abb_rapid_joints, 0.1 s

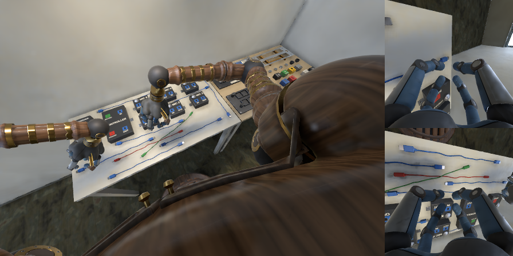R joints 44 71 -92 127 78 -80 32, 499 -2 152, -4 35 -94, 63 73 25, 33, tips 0 -29 178, 24 0 177, 0 24 177, -24 0 177. L joints 44 97 -129 126 68 -100 41, 494 408 90, 0 72 -69, -70 49 51, 36, tips 0 28 179, 28 0 179, 0 -28 179, -28 0 179. Torso joints 332. Base. Camera 94 -29 758, 42 -22 -88, -46 -89 0
T_ROB_R: MoveAbsJ [43.5,70.6,-92.3,127.4,77.6,-80.0,31.6], vmax, fine, tool0;
T_ROB_R: g_MoveTo 33.5;
T_ROB_R: Set_thumb [0.0,-28.9,177.6];
T_ROB_R: Set_index [24.2,0.0,176.9];
T_ROB_R: Set_middle [0.0,24.2,176.9];
T_ROB_R: Set_ring [-24.4,-0.4,176.8];
T_ROB_L: MoveAbsJ [43.9,97.2,-129.3,125.6,67.6,-100.4,41.0], vmax, fine, tool0;
T_ROB_L: g_MoveTo 35.9;
T_ROB_L: Set_thumb [0.0,27.8,179.1];
T_ROB_L: Set_index [27.7,0.1,178.9];
T_ROB_L: Set_middle [0.0,-27.7,178.9];
T_ROB_L: Set_ring [-27.7,0.1,178.9];
Set_torso [332.5];
Set_base [0.0,0.0,0.0];

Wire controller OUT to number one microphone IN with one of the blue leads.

T_ROB_R: MoveAbsJ [43.7,70.0,-93.2,127.1,76.6,-79.7,31.2], vmax, fine, tool0;
T_ROB_R: g_MoveTo 32.1;
T_ROB_R: Set_thumb [0.0,-27.4,177.1];
T_ROB_R: Set_index [23.3,0.0,176.8];
T_ROB_R: Set_middle [0.0,23.3,176.8];
T_ROB_R: Set_ring [-23.0,-0.4,176.8];
T_ROB_L: Set_thumb [0.0,27.9,179.4];
T_ROB_L: Set_index [27.7,0.0,179.2];
T_ROB_L: Set_middle [0.0,-27.8,179.2];
T_ROB_L: Set_ring [-27.8,0.0,179.2];
Set_base [0.2,-0.1,0.0];
